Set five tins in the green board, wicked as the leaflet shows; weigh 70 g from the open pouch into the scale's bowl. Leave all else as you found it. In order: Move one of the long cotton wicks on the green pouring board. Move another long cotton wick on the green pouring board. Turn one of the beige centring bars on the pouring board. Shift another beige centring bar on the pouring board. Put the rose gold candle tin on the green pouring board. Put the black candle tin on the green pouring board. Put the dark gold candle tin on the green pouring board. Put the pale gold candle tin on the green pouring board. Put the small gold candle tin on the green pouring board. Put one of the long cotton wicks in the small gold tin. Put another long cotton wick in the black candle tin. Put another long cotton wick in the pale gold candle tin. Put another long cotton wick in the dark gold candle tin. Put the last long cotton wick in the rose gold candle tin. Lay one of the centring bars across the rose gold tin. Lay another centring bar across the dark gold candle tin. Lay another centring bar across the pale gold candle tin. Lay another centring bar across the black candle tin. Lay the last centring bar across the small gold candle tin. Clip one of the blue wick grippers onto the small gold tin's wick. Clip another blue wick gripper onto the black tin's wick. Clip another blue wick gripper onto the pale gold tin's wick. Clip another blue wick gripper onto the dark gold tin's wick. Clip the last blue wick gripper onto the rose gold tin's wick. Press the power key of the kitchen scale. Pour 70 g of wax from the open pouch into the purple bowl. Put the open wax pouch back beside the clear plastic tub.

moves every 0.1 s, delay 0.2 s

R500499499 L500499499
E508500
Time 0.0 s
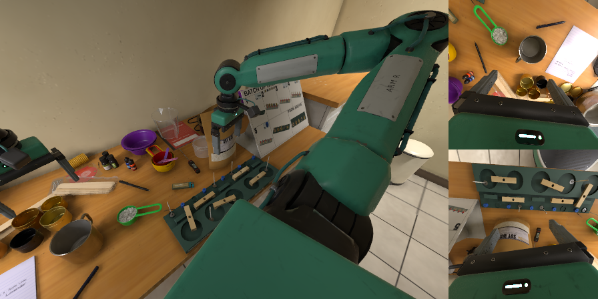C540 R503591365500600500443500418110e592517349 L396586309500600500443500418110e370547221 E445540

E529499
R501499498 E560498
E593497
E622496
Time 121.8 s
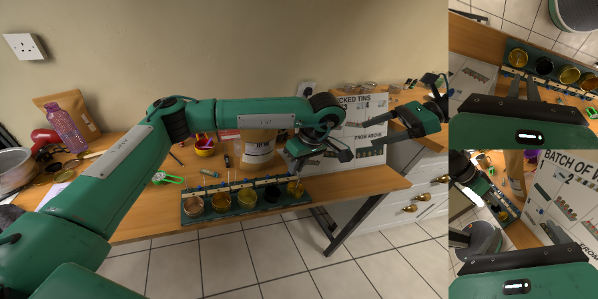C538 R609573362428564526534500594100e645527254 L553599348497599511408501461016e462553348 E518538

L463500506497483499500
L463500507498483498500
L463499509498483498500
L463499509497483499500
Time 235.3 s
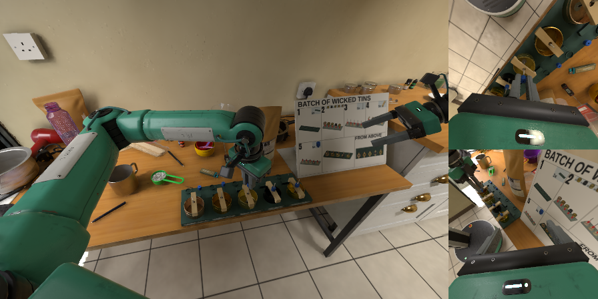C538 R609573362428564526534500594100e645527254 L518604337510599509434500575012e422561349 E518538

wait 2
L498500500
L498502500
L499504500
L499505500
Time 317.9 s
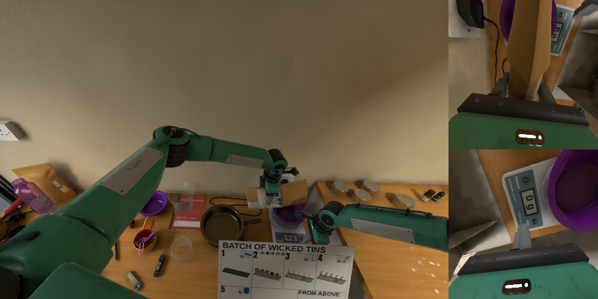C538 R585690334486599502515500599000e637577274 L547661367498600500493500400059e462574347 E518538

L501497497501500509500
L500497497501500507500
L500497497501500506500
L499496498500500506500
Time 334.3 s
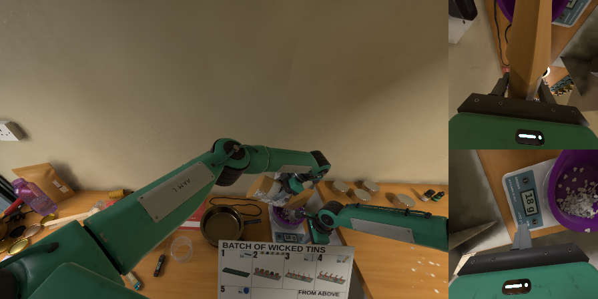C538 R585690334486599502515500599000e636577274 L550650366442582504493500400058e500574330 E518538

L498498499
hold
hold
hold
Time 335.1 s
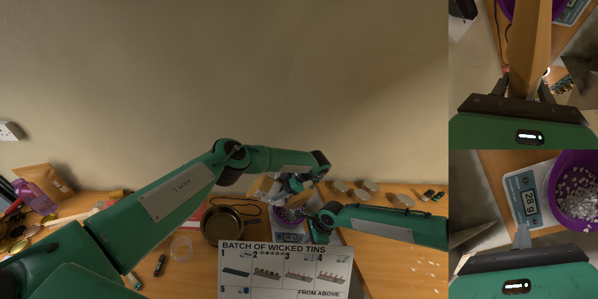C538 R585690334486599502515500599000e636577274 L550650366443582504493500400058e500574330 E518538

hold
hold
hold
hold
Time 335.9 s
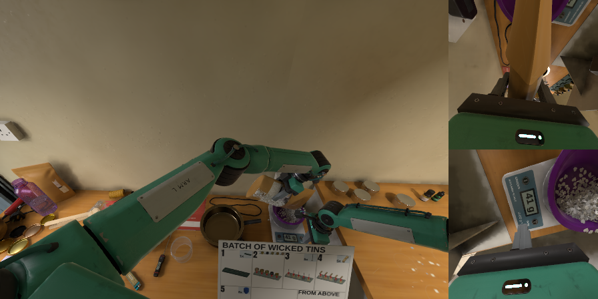C538 R585690334486599502515500599000e636577274 L550650366442582504493500400058e499574330 E518538

L498505499500500494500
L497504499
hold
L498498498500500500500
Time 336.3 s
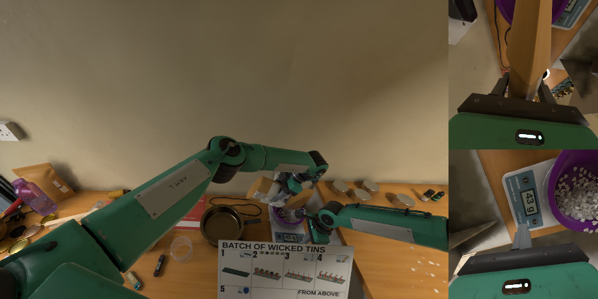C538 R585690334486599502515500599000e637577274 L550652366447585504493500400058e496573333 E518538

hold
hold
hold
hold
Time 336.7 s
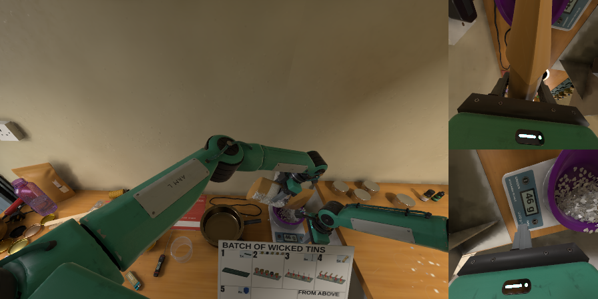C538 R585690334486599502515500599000e636577274 L550652366448585504493500400058e496573333 E518538

hold
hold
hold
hold
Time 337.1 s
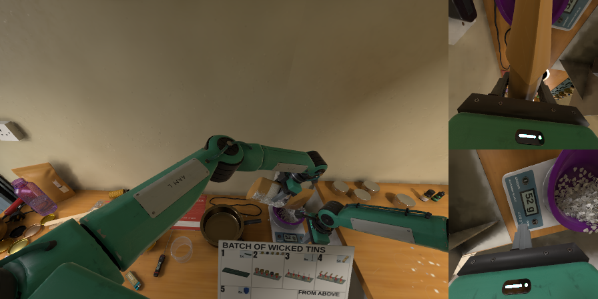C538 R585690334486599502515500599000e637577274 L550652366448585504493500400058e496573333 E518538

hold
hold
hold
hold
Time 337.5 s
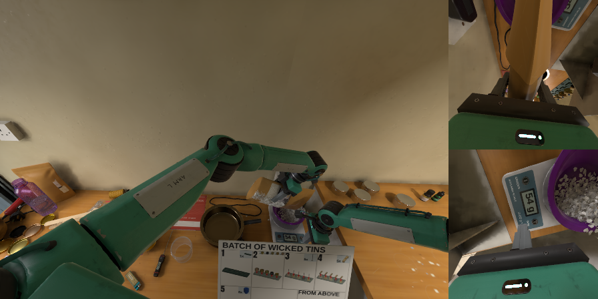C538 R585690334486599502515500599000e637577274 L550652366448585504493500400058e496573333 E518538

hold
hold
hold
L494504500500500496500
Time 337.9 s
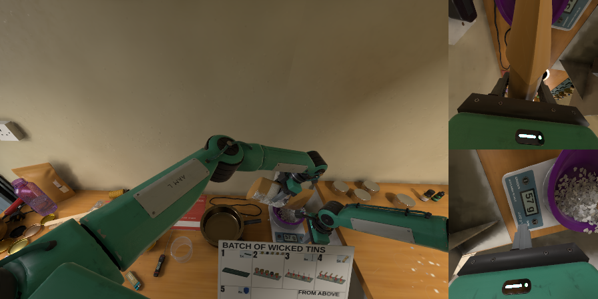C538 R585690334486599502515500599000e636577274 L550652366447585504493500400058e496573333 E518538

L491509500499500491500
L491507500
hold
L499498498500500500500
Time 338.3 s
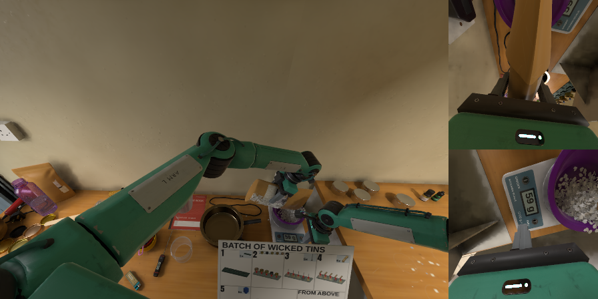C538 R585690334486599502515500599000e637577274 L548655366455589503493500400058e489573337 E518538

hold
hold
hold
hold
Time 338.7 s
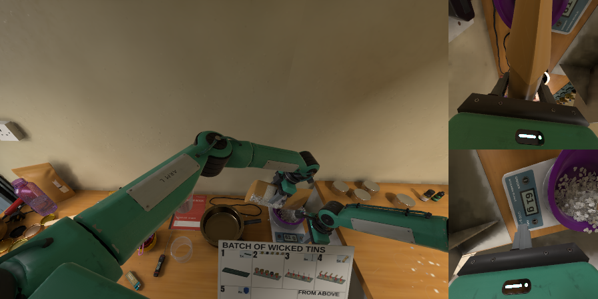C538 R585690334486599502515500599000e636577274 L548655366455589503493500400058e488573337 E518538

hold
hold
hold
hold
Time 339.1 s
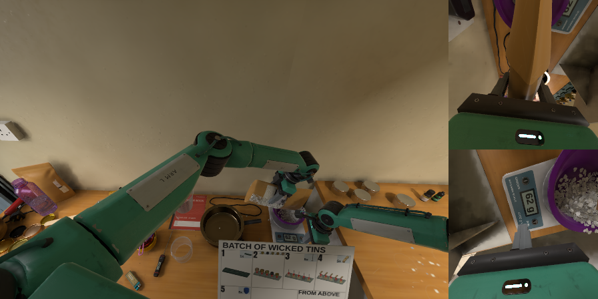C538 R585690334486599502515500599000e637577274 L548655366455589503493500400058e489573337 E518538

hold
hold
hold
hold
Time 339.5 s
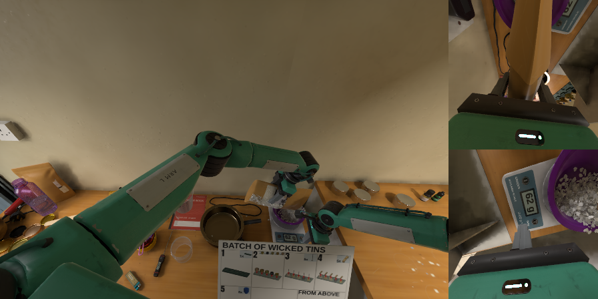C538 R585690334486599502515500599000e637577274 L548655366455589503493500400058e489573337 E518538

hold
hold
hold
hold
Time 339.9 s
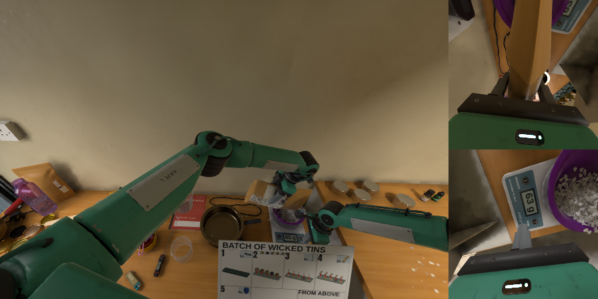C538 R585690334486599502515500599000e637577274 L548655366455589503493500400058e489573337 E518538

hold
hold
hold
hold
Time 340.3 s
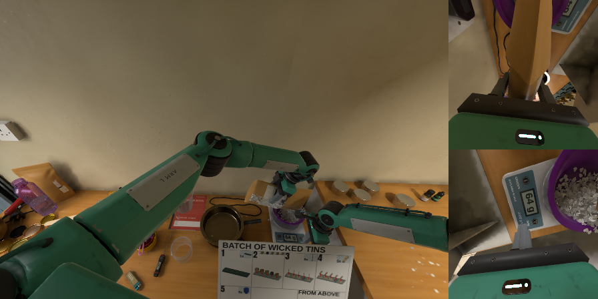C538 R585690334486599502515500599000e637577274 L548655366455589503493500400058e489573337 E518538

hold
hold
hold
hold
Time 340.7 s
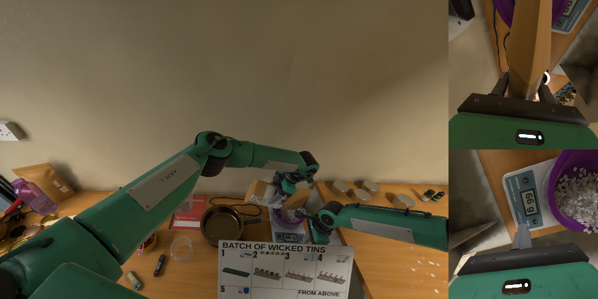C538 R585690334486599502515500599000e637577274 L548655366455589503493500400058e489573337 E518538

hold
hold
hold
hold
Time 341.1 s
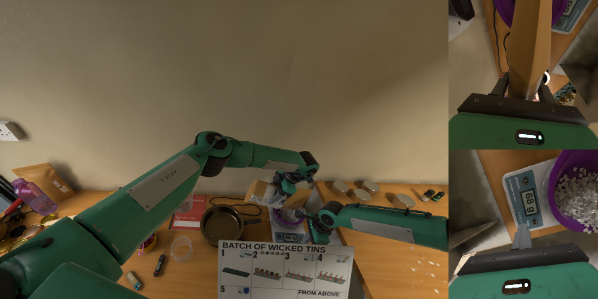C538 R585690334486599502515500599000e637577274 L548655366455589503493500400058e489573337 E518538

hold
hold
hold
L494503500500500493500
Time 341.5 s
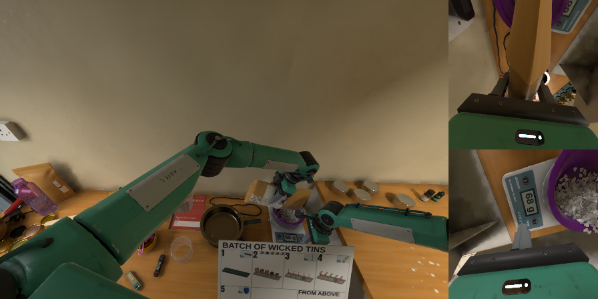C538 R585690334486599502515500599000e637577274 L548655366455589503493500400058e489573337 E518538

L489508501500500487500
L484509502499500484500
L485506500498500484500e458498516
L488504500498500484500e460500513
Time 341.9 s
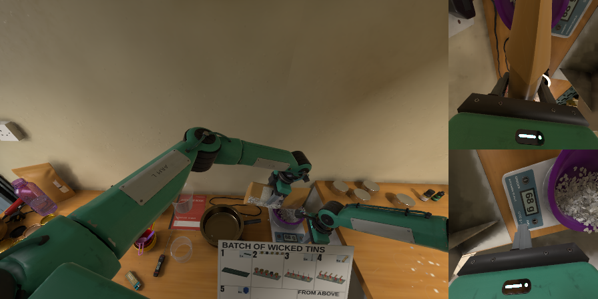C538 R585690334486599502515500599000e636577274 L544659366469595503493501400058e476572343 E518538

L492503500499499484500e463503510
L495503501499499484500e465506507
L497502502499500485500e469507505
L498500501499500491500
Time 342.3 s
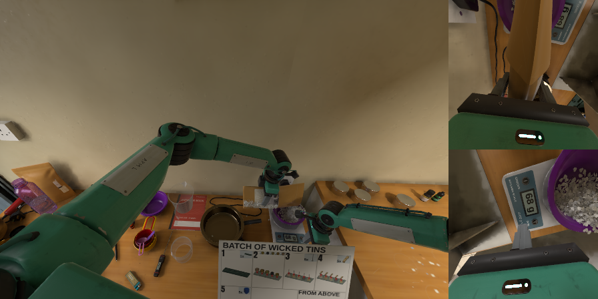C538 R585690334486599502515500599000e637577274 L541661367493600501494500400058e460573348 E518538

L498499499499500497500
hold
hold
hold
